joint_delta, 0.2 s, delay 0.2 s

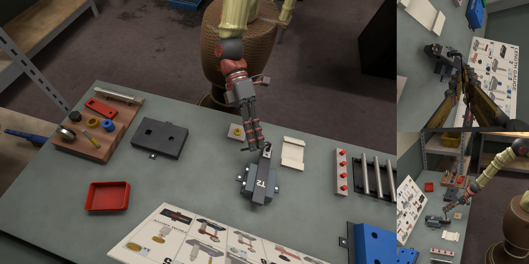R joints -15 -3 64 88 133 37 -62, 639 287 115, 62 61 -49, 38 31 87, 5. Torso joints 226. Base. Camera 952 273 630, -45 -25 -86, -46 89 -1

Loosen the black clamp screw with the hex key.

R514524484493444520522495 B500500500
